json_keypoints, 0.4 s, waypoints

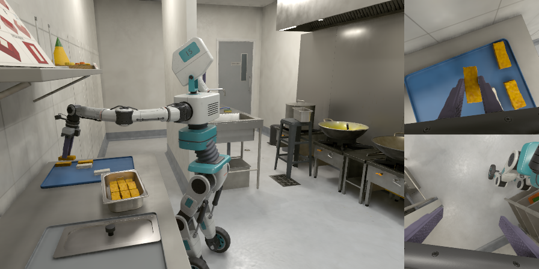R 233 -451 423, 0 0 -100, 0 100 0, 128. L 566 585 102, 25 14 -96, 49 -87 0, 32. Base. Camera -719 1567 555, 41 -88 -23, -91 -42 -1
{"right": {"points": [233.1, -451.3, 543.3, 233.0, -525.3, 423.4, 233.1, -377.3, 423.3]}, "left": {"points": [536.6, 568.5, 216.8, 579.0, 562.6, 101.7, 553.7, 608.2, 101.9]}, "base": [0.0, 0.0, 0.000]}

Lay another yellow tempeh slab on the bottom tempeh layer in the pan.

{"right": {"points": [233.2, -451.6, 543.2, 233.2, -525.6, 423.2, 233.2, -377.6, 423.2]}, "left": {"points": [398.5, 609.4, 217.6, 433.9, 586.9, 102.4, 430.5, 636.7, 102.5]}, "base": [0.1, 0.0, 0.000]}
